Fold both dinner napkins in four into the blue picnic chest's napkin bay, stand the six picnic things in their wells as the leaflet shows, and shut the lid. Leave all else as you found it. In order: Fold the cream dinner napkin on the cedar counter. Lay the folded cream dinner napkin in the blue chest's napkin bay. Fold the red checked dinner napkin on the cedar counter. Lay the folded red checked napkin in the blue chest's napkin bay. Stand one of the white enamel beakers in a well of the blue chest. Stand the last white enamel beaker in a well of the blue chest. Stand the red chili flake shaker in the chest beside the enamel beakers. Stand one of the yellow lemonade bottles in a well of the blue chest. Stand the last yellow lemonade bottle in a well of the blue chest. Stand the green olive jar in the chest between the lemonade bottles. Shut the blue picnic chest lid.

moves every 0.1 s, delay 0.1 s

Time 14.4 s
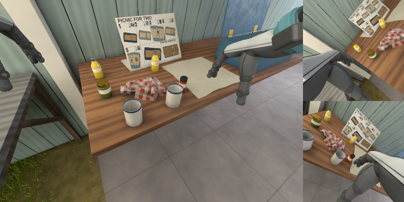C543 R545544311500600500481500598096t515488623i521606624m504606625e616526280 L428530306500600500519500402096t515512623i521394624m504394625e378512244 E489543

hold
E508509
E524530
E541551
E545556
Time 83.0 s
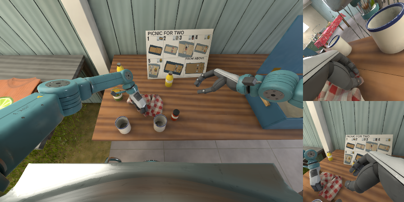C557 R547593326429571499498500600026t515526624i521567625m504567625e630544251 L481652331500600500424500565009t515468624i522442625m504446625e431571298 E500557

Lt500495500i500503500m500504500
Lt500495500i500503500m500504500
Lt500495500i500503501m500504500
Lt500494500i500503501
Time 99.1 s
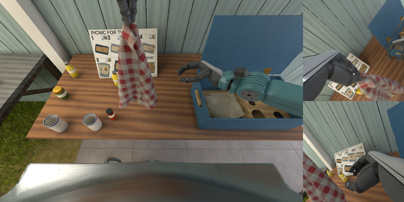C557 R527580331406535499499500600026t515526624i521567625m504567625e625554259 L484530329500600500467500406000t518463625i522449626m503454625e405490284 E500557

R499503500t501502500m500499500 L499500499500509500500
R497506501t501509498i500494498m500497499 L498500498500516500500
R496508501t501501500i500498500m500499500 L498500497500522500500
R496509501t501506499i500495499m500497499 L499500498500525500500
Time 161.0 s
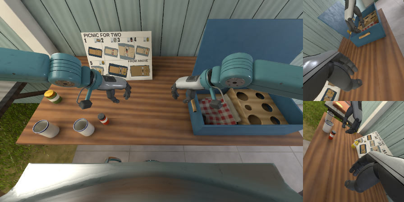C557 R528600317500600500418501557024t515527624i521567626m504566625e616549278 L466600317500600500418500443024t515472624i521434625m504434625e382524283 E500557

B493570501
B493568501
B493566501
B493563501
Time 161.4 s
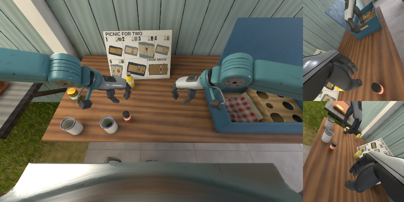C557 R528600317501600500418501557024t515527624i521567626m504566625e616549278 L466600317500600500418500443024t515472624i521434625m504434625e382524283 E500557

B494559501
B494555501
B495550501
B495544501
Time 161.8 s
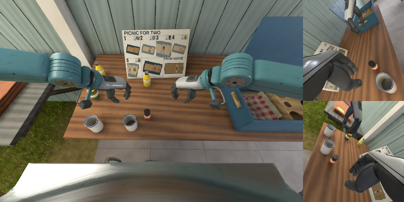C557 R528600317501600500418501557024t515527624i521567626m504566625e616549278 L466600317500600500418500443024t515472624i521434625m504434625e382524283 E500557

B496538501
B496532501
B497525500
B498519500
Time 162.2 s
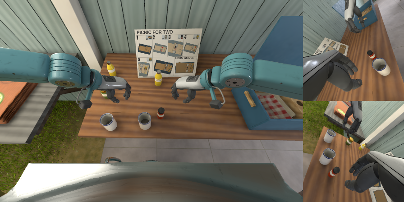C557 R528600317501600500418501557024t515527624i521567626m504566625e616549278 L466600317500600500418500443024t515472624i521434625m504434625e382524283 E500557

B499512500
hold
hold
hold
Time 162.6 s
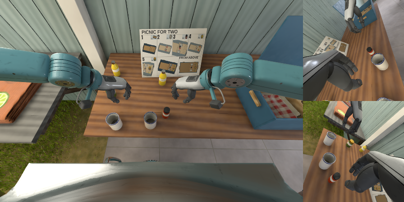C557 R529600317501600500418501557024t515527624i521567626m504566625e617549278 L466600317500600500418500443024t515472624i521434625m504434625e383524283 E500557

R489508498500501500500t500494500i500505500m500506500 L494507496500501500500t500506500i500495500m500495500 B500501500
R476516495500502500500t500489500i500511500m500511500 L486516491500502500500t500511500i500489500m500489500
R463524492500502500500t500484500i500516500m500516500 L479525487500502500500t500516500i500484500m500484500
R458529491500503501500t500482500i500518500m500518500 L476530484500503500500t500518500i500482500m500482500e481524478
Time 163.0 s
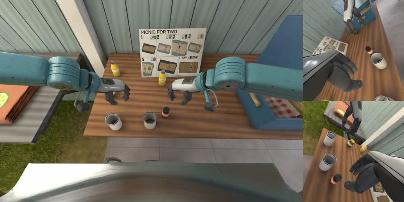C557 R524603316501600500419501559034t515523624i521571626m504571625e613552281 L463603315500600500417500444032t515477624i521430626m504429625e380526281 E500557

R457530490500504501500t500481500i500518500m500518500 L476530483500503500500t500519500i500482500m500482500e482525476
R459527490501503500500t500482501i500518500m500518500 L477528484500503500500t500519500i500482500m500482500e484522476
R470519493501502500500t500486500i500514499m500515499 L484520489m500485500
R484511497t500491499 L491511494500501500500t500510500
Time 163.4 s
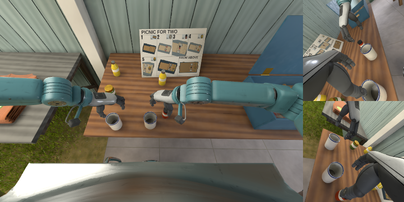C557 R506615312500600500422500562078t515501625i521594626m504593626e598565288 L454615309500600500415500448077t515499625i521407626m504407625e373536271 E500557

R493506499m500504500 L496506497i500496500
R494505499 L497505497
R493504498500501500500i500501500 L497504498500501500500
R494504498 L496504498
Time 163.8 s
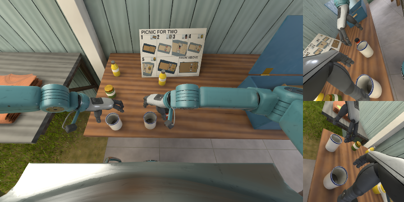C557 R501619311500600500422500563095t515492624i521602625m504603625e593569290 L451619307500600500414500448096t515508624i521398625m504398625e371538269 E500557

R494504499 L497504498
R494504499 L497504498
R494504499 L496504498e498505495
R494505499 L496504498500501500500e497505494
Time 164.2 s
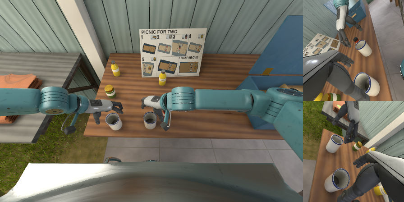C557 R498621311500600500423500564096t515492624i521603625m504602626e590570290 L449621306500600500414500449096t515509624i521398625m504398625e371538268 E500557

R494504499500501500500 L497504497e498505495
R494504499 L497504498
R496504499 L497503499
R497502499 L498502499
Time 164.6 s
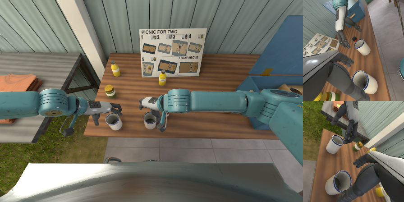C557 R496622310500600500423500564096t515492624i521602625m504602626e588572290 L448622305500600500413500450096t515509624i521398625m504398625e370540265 E500557

hold
hold
hold
R501511500t500507501i500494501m500496500 L502511508t500493501i500505500m500505500
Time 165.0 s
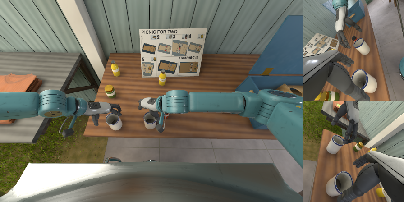C557 R495623310500600500423500564096t515492624i521602625m504602626e587573290 L447623305500600500413500450096t515509624i521398625m504398625e369540265 E500557

R501522500 L503522514
R501529501t500506500i500495500m500496500 L503529512t500494500i500504500m500505500
R500529501t500503500i500497500m500496500 L501529505t500497500i500503500m500504500
R500523499t500499500i500501500m500500499e498508495 L500523500500500500500t500494501i500504501
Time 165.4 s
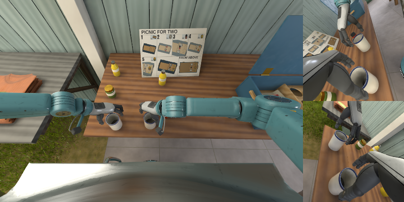C557 R495632310500600500423500564084t515499625i521596626m504598626e587576288 L448632309500600500413500450084t515502625i521403626m504403625e373544270 E500557

R500515499t500508501i500496501m500497500e499504497 L499514499t500499500i500501500
R500507500t500501500i500499500e500502499 L500507500t500494500i500503500m500502500
Rt500506500i500497500e500501499 Lt500486500i499508501m500505500
Rt500513500i500492500m500495500 Lt500502499i500499499m500501500
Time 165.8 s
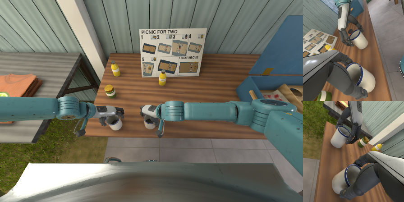C557 R495638310500600500423500564078t515502625i521594626m504595625e586579287 L448638309500600500413500450076t515497625i521407626m504406625e374548271 E500557

Rt500497500i500501500m500499500 Li500498499m500499500
Rt500494499i500502499 Lt500510499
Lt500505500
Rt500501499i500498499m500495500 Lt500494500i500505500m500505500
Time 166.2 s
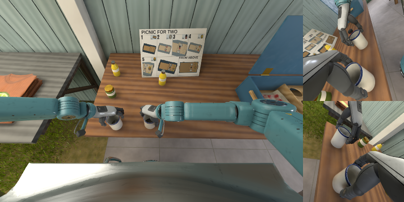C557 R495638310500600500423500564077t515502625i521593626m504594625e586579286 L448638309500600500413500450079t515500624i521406625m504406625e374548272 E500557

Rt500505500i500495500m500495500 Lt500494500i500506500
Rt500506500i500494500m500495500 Lt500495500i500506500m500505500
Rt500506500i500494500m500495500 Lt500495500i500506500m500505500
Rt500505500i500495500m500495500 Lt500495500i500506500m500505500
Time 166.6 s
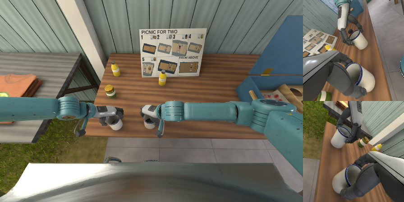C557 R495638310500600500423500564069t515505624i521588625m504589625e586579287 L448638309500600500413500450068t515495624i521412625m504411625e374548272 E500557

Rt500505500i500495500m500495500 Li500506500m500505500
Rt500505500i500495500m500495500 Lt500496500i500499500m500505500
Rt500502500i500499500m500499500 Lt500501500m500505500
Rt500506500i500497500m500499499 Lt500497500i500502500m500501500
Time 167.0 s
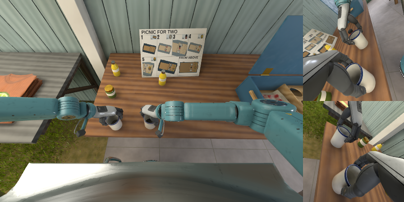C557 R495638310500600500423500564062t516508624i521584625m504585626e586579287 L448638309500600500413500450061t515492624i521415625m504416625e374548272 E500557

Rt500511500i500494500m500497499 Lt500492500i500506500m500501500
Rt500513499i500493500 Lt500486499i500509499m500502499
Ri500492500m500495500 Li500508500m500503499
Rt500512499 Lt500487499i500509500m500505499
Rm500494499
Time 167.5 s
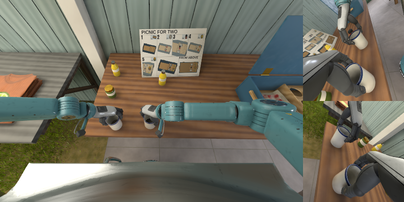C557 R495638310500600500423500564060t515510624i521584625m504585625e586579287 L448638309500600500413500450059t515490624i521417625m504416625e374548272 E500557

R500499500 L500498500
R500496501 L500496500t501488499
R500489501 L500489500
R500480500 L500480500
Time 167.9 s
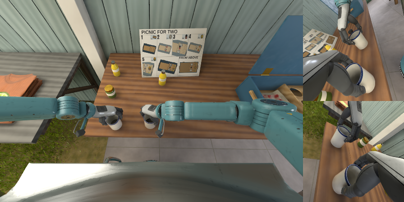C557 R495636310500600500423500564060t515510624i521584626m504585625e586578287 L448636309500600500413500450059t515491624i522417626m504416625e374547271 E500557

R503468500 L501471500
R508458500 L504465499
R516453501e517474508 L509464499500499500500
R524454501500501500500e524471504 L512468499500498500500
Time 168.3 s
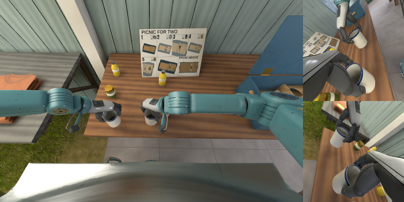C557 R497622310500600500423500564060t515510624i521584626m504585625e589573289 L449624308500600500414500450059t515491624i522417626m504416625e372542269 E500557

R531459504e530470498 L516470503500498500500
R536464507500499500500 L519469508500497500500e508487514
R541469510500497500500 L522466513500497500500
R545474512499495500500 L524463515500497500500
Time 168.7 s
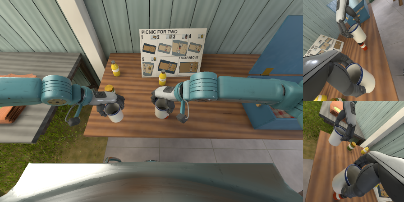C557 R511605312500600501423499564060t515510624i521584626m504585625e601561288 L456611310500600500416500446059t515491624i522417626m504416625e373537271 E500557

R542478511499494500500 L523465514500497500500
R534482509500495500500 L520471512500497500500
R522489506500497500500 L513480508
R510495503 L505491504
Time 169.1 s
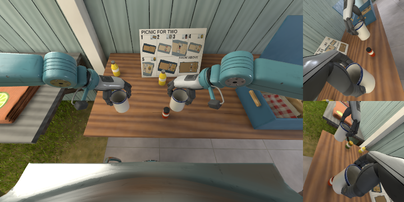C557 R527597316499600500419499558060t515510624i521584626m504585625e615550279 L465597316500600500418500443059t515491624i522417626m504416625e378531279 E500557

hold
hold
L500500500
B500498500
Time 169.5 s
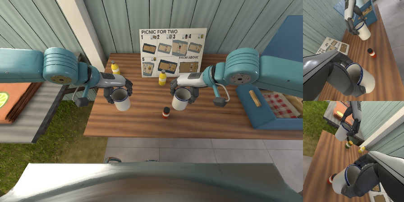C557 R529596317499600500418499558060t515510624i521584626m504585625e617549277 L466596316500600500418500443059t515491624i522417626m504416625e379530280 E500557

B500495500
B500490500
B500485500
B500479500
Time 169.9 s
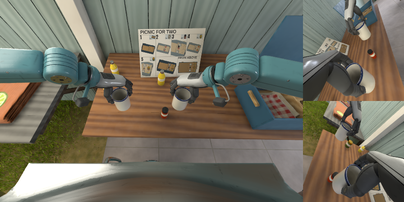C557 R529596317500600500418500558060t515510624i521584626m504585625e616549277 L466596316500600500418500443059t515491624i522417626m504416625e379530280 E500557

B500474500
B500469500
B500465500
B500460500
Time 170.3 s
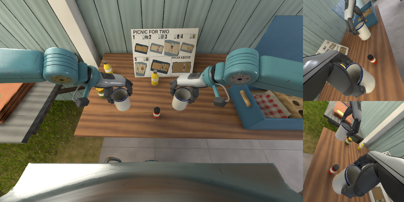C557 R529596317500600500418500558060t515510624i521584626m504585625e615549277 L466596316500600500418500443059t515491624i522417626m504416625e378530280 E500557

B500456500
B500452500
B500448499
B500444499
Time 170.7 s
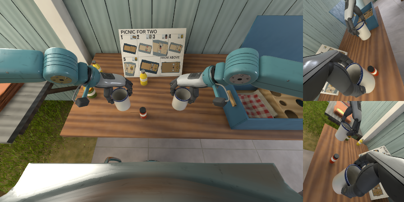C557 R529596317500600500418500558060t515510624i521584626m504585625e614549277 L466596316500600500418500443059t515491624i522417626m504416625e377530280 E500557

B500440500
Ri499492499m501495500 B500438500
B500435500
B500433500
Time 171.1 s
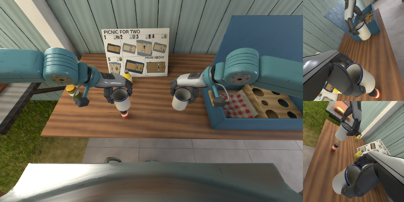C557 R528596317500600500418500558060t515510624i521583625m504585625e613549277 L466596316500600500418500443059t515491624i522417626m504416625e376530280 E500557

B500431500
B499429499
B499427499
B500427500
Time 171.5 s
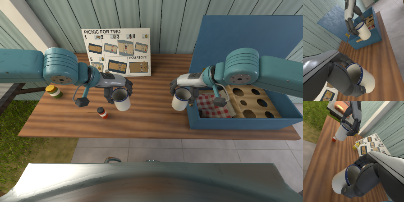C557 R529596317500600500418500558060t515510624i521583625m504585626e613549277 L466596316500600500418500443059t515491624i522417626m504416625e375530280 E500557

B500427500
Lt502487499i498508499 B500426500
B500426500
B500427500
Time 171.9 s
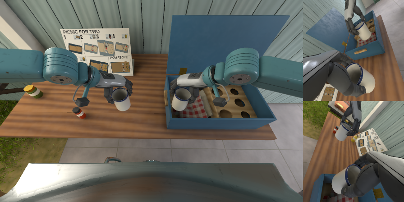C557 R529596317500600500418500558060t515510624i521583625m504585626e613549277 L466596316500600500418500443059t516491624i521417625m504416625e375530280 E500557

B500428500
B500429500
B500431499
Lt499487500m501504500 B500433499
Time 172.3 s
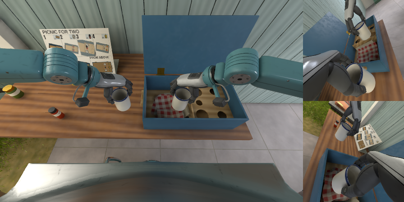C557 R529596317499600500418500558060t515510624i521583625m504585626e613549277 L466596316500600500418500443059t517491624i520417625m504417625e376530280 E500557

B500436500
B500438500
B500441500
B500445500
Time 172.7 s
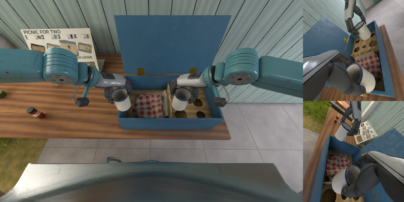C557 R529596317499600500418500558060t515510624i521583625m504585626e613549277 L466596316500600500418500443059t515491625i520417625m504416626e376530280 E500557

B500449500
B500452500
B500456500
B500461500
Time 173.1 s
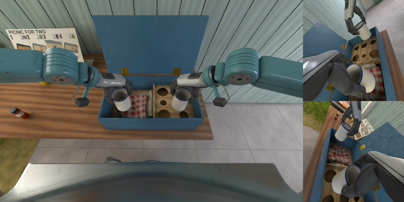C557 R528596317499600500418500558060t515510624i521583625m504585626e614549277 L466596316500600500418500443059t515491625i520417625m504416626e377530280 E500557

B500466499
B500470500
B500475500
B500480500
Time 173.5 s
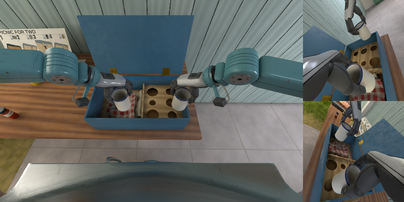C557 R528596317499600500418500558060t515510624i521583625m504585626e615549277 L466596316500600500418500443059t515491625i520417625m504416626e378530280 E500557

B500485500
B500491500
B500496500
hold
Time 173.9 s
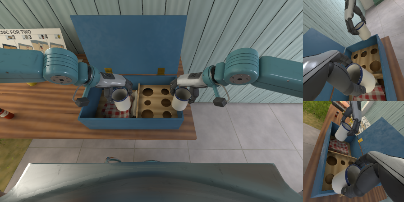C557 R528596317499600500418499558060t515510624i521583625m504585626e616549277 L466596316500600500418500443059t515491625i520417625m504416626e379530280 E500557

hold
hold
hold
L505500507500501500500t499487498i501509499
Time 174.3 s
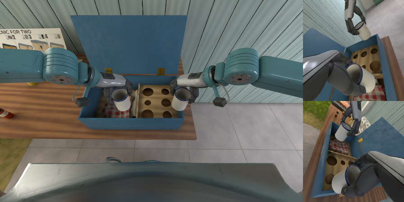C557 R529596317500600500418500558060t515510624i521583625m504585626e617549277 L466596316500600500418500443059t515491625i520417625m504416626e379530280 E500557

L510501515500503500500
L518502527500505500500
L525502537500507500500
L529502542500508500500
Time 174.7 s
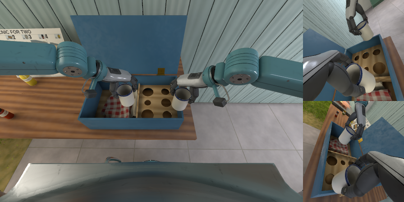C557 R529596317500600500418500558060t515510624i521583625m504585626e617549277 L471597325500600500415500447059t514491624i522417625m505416626e384530286 E500557

L529502543500508500500
L529503543501508499500t502487500i499508500
Rt501513499 L528503543501509499500
L525508539501508500500
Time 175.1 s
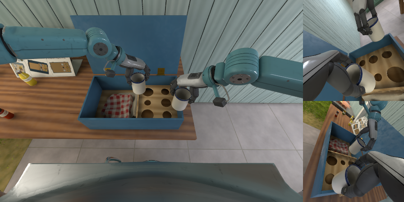C557 R529596317500600500418500558060t515510624i521583625m504585626e617549277 L484598343500600499409500458059t514491624i521417625m505416626e400532298 E500557

L522514534501507500500e537517515
L514527522e528520509
L506537511e516523503
L501534503501500500500e508520500
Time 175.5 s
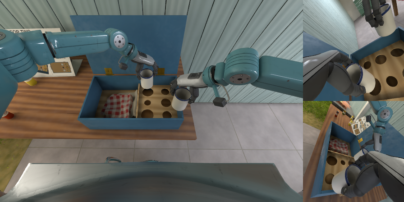C557 R528596317500600500418500558060t516510624i521583625m504585626e616549277 L492607355500600499406500466059t515491625i521417625m505416626e415540304 E500557

L499524500
L499511500
hold
L500500500
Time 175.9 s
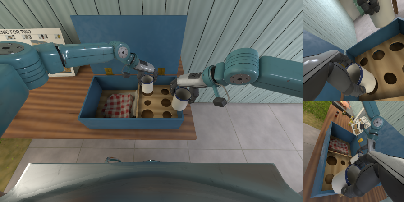C557 R528596317500600500418500558060t516510624i521583625m504585626e617549277 L492615355500600500406500466059t515491625i521417625m505416626e417546304 E500557

hold
L500502501
L500512503
L500521505
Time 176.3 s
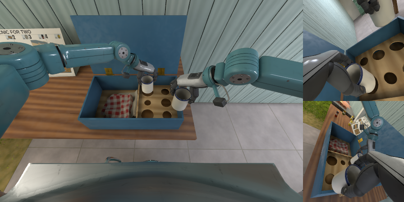C557 R529596317500600500418500558060t516510624i521583625m504585626e617549277 L492616355500600500406500466059t515491625i521417625m505416626e417547304 E500557

L501521504
L501515502
L500509500
L500505500
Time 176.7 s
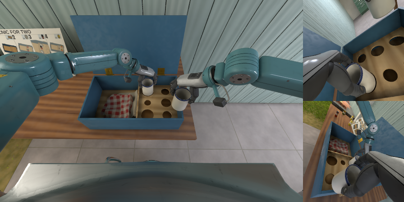C557 R529596317500600500418500558060t516510624i521583625m504585626e617549277 L492624357500600500406500466059t515491625i521417625m505416626e421552304 E500557

L500502500
hold
hold
hold
L500505500
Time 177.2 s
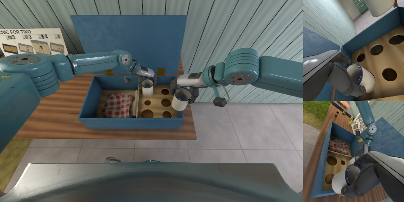C557 R529596317500600500418500558060t516510624i521583625m504585626e617549277 L492625357500600500406500466059t515491625i521417625m505416626e421553303 E500557

L500512500
L500520499
L500524500
L500519500
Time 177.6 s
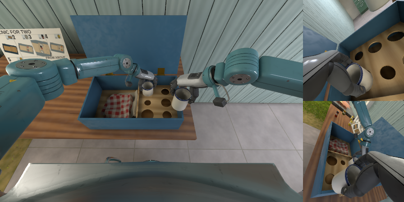C557 R529596317500600500418500558060t516510624i521583625m504585626e617549277 L492631357500600500406500466059t515491625i521417625m505416626e422557303 E500557

L500511500
Le502499501
L500501500
hold
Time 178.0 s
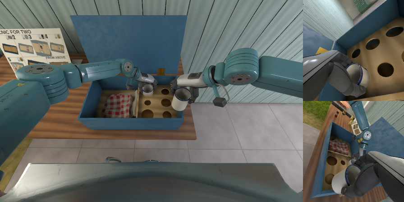C557 R529596317500600500418500558060t516510624i521583625m504585626e617549277 L492636357500600500406500466059t515491625i521417625m505416626e424560302 E500557

hold
R500499500 Lt501490499i500506499m500504499
L500499500t500497500i500502500m500501500
Lt500501500i500499500m500499500
R500499500 L500498500t500501500i500499500m500498500
L500493500t500502500i500498500m500498500
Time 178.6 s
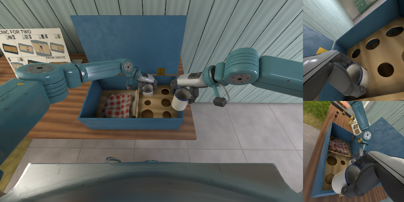C557 R529596317499600500418500558060t516510624i521583625m504585626e617549277 L492636357500600500406500466061t515492625i521416625m505416626e425560302 E500557

L500485500t500502500i500497500m500497500
Rt499513499 L499472500t500506500i500494500m500494500
L499460500i500493500m500494500
R499500500 L499452499e486469504
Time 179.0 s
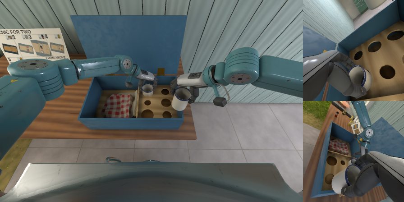C557 R528596317499600500418500558060t516510624i521583625m504585626e617549277 L492629357500600500406500466067t515494625i521413625m505412626e422555303 E500557

R496500500 L496451497e484467502
R487501500500501500500 L483460490499498500500
R476502500500502500500 L469472482499495500500
R468502500500502500500 L458482476500493500500
